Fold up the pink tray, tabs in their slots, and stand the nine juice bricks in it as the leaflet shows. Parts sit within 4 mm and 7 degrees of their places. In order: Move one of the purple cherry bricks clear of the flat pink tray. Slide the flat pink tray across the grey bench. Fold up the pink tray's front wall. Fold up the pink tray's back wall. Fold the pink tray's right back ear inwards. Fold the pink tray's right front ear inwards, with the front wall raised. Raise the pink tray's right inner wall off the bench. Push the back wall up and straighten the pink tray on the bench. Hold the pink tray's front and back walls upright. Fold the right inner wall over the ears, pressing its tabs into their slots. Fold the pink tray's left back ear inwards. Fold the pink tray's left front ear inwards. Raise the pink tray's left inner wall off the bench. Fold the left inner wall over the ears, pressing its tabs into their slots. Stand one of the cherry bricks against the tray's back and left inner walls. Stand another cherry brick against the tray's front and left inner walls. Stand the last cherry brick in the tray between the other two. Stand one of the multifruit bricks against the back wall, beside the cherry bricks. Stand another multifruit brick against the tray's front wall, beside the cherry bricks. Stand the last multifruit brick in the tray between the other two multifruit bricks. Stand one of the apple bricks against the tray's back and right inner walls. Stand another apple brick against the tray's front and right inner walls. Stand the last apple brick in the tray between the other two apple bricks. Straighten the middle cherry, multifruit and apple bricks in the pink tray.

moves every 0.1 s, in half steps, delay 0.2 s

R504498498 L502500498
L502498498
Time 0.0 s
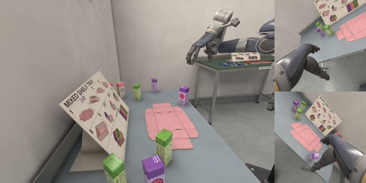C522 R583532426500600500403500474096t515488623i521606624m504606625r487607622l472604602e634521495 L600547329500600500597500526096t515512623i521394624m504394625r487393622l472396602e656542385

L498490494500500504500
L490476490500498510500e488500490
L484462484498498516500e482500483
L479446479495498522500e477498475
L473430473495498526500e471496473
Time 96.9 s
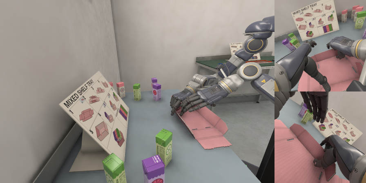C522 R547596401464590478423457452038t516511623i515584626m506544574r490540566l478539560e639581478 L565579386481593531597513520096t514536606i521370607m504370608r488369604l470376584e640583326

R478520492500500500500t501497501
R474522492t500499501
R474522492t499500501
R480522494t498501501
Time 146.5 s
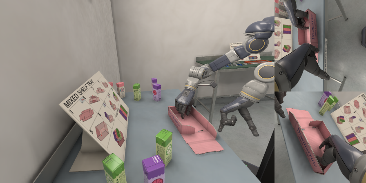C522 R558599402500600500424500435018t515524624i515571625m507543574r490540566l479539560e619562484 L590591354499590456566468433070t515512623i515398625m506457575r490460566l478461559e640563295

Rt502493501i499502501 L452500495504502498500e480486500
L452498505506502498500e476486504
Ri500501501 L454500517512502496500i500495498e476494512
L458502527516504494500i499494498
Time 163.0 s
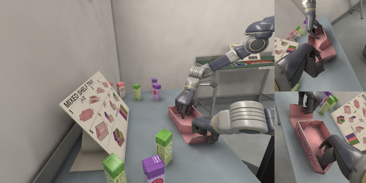C522 R558599402500600500424500435017t515525624i515570625m507543574r490540566l479539560e619562484 L560596354497599514522515404000t517467607i520452606m506455563r490458556l478458551e635565301

L496486506490498498500
Rt501497501 L496476510488498498500
L496470514484500496500
Rt501496501 L496464520482500496500
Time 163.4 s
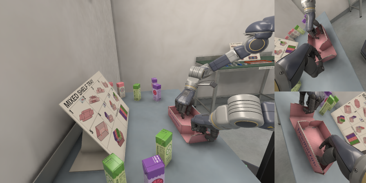C522 R558599402500600500424500435017t515525624i515570625m507543574r490540566l479539560e619562484 L560594355498600509522509403000t517467607i520452607m506455563r490458556l478458551e634563301

Ri500500501 L496462528480500496500t501495495i503512491r500499500
L493464536478500496500
L493470542478500496500
L493476544478500496500
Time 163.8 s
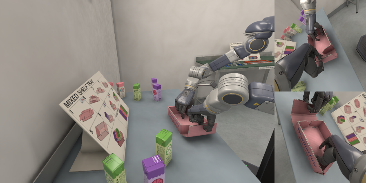C522 R558599402500600500424500435017t515524624i515569625m507543574r490540566l479539560e618562484 L559587360502600495522495403000t517466607i520452607m506455563r490457556l478458551e627557301

L493484536484498498500t501496496i503512490
L496492518
L500500494502500500500
Rt501496500i500502500 L502506472512500502500e524512478
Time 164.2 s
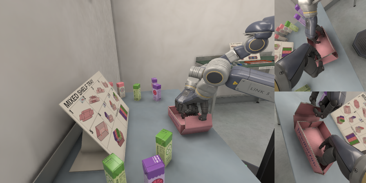C522 R558599402500600500424500435017t515524624i515569625m507543574r490540566l479539560e619562484 L558583367504598482522481404000t517466607i520452607m506455563r490457556l478458551e617549306

L503514460518500504500
L505520460518500504500
Rt501496501 L502516470514500504500
L500508486
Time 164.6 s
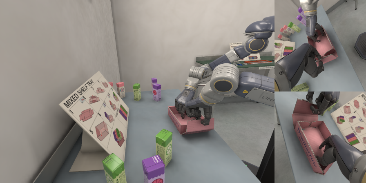C522 R558599402500600499424499435018t515524624i515569625m507543574r490540566l479539560e619562484 L559585362502600491523491403000t517466607i520452607m506455563r490457556l478458551e622552303

hold
Ri500503501
hold
Lt500497498i502510492
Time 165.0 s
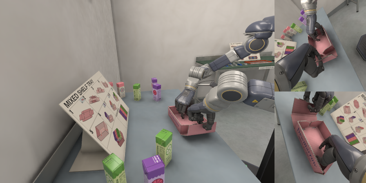C522 R558599402499600499424499435017t515524624i515569625m507543574r490540566l479539560e619562484 L559587359501600496523496403000t517466607i520452607m506455563r490457556l478458551e626556301

Rt501497502 Lt500499499i501504498
Lt500501500i500499500
Lt500502500i499498501
Lt500504500i499497501
Lt500505501i499496501
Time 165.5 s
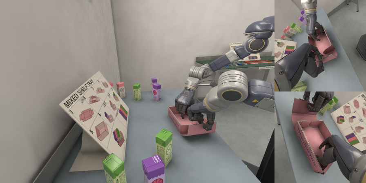C522 R558599402500600500424500435017t515525624i515570625m507543574r490540566l479539560e619562484 L559587359501600496523496403000t517468608i520452607m506455563r490457556l478458551e626556301

Rt500495501 Lt500510500i498483500m500501505r500502503l500502504
Ri499503501 Lt499514501i497476499m500500506r500501503l500501503
Lt497515505i497478499m500500506r500502507l501502506
Lt498509504m500500506r500500504l501500503
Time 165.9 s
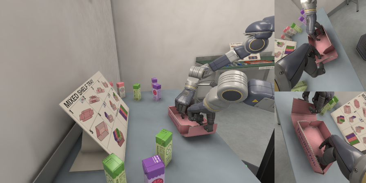C522 R558599402500600500424500435017t515525625i515569625m507543574r490540566l479539560e619562484 L559587359501600495523495403013t517476608i518440608m506456566r490458558l478460553e626556301

Lt500502499m500501505r500500502l500500503
Rt501495501 Lt500497495r500500502l500500502
Lt501497495
Ri500504500 Lm500500501r500500502
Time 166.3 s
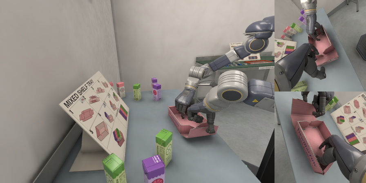C522 R558599402500600500424499435017t515524625i515569626m507543574r490540566l479539560e619562484 L559587359501600495523495403031t515486610i516423607m506457573r490459562l478460557e626556301

Ri500505500 L500496500t501499499r500500502l501500501
L500476498
Rt500494501 L500452494504502500500r500501501
L504442472512506500500r500501501
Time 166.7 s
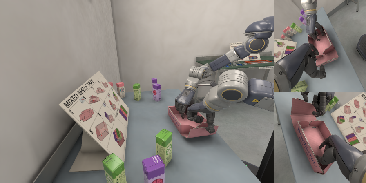C522 R558599402500600500424500435017t515525624i515570625m507543574r490540566l479539560e619562484 L559586359501600495523495403029t516484607i516423607m506457574r490459565l479461559e626555301

Rt500493501 L507444450520510502500
L505454444522512504500e518492476
Ri499504501 L505464450518510502500
L503474466514508500500
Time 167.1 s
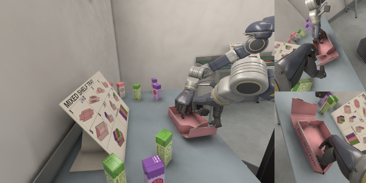C522 R558599402500600500424500435017t515525624i515570625m507543574r490540566l479539560e619562484 L560575353499600504518504402028t516483607i516423607m506457574r490460566l479461559e627553298

L502484480508506500500
L500494492504502500500
hold
hold
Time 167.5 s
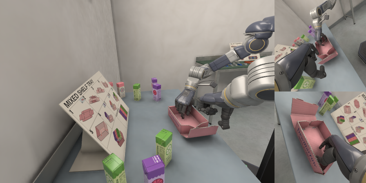C522 R558599402500600500424500435017t515524624i515569625m507543574r490540566l479539560e619562484 L561568345498599516512516402028t516483607i516423607m506457574r490460566l479461559e629552295

Ri500505501
Lt501502504i499497506
Lt503509512i498488514
Lt500518516i499478515
Lt497524512i500477509
Ri499506502 Lt499518505
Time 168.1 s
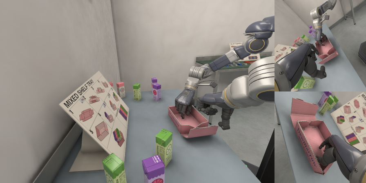C522 R558599402500600500424500435017t515524624i515569625m507543574r490540566l479539560e619562484 L561568345498599516512516402034t517487612i515418615m506457574r490460566l479461559e629552295

Lt499510500i501495500
Lt500504499
hold
Lt499496501i500504501
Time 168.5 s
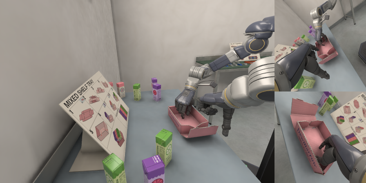C522 R558599402499600499424499435017t515524624i515568626m507543574r490540566l479539560e619563484 L561568345498599516512516402070t516511624i515394624m506457574r490460566l479461559e629552295

Ri500508501 Lt499487501i500511501
Ri500508500 Lt500485501i500511501
Lt500488500i500514500
Ri499508500 Lt500489500i500513501
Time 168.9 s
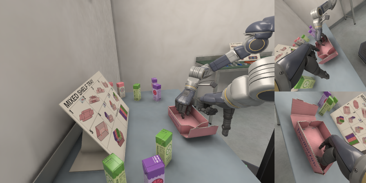C522 R558599402499600499424499435017t515524624i515568626m507543574r490540566l479539560e619563485 L561568345498599516512516402063t515507624i515400625m506457574r490460566l479461559e629552295

Lt500487500i500513500
Lt500487500i500512500
Lt500489500i500511500
Lt500491500i500505500
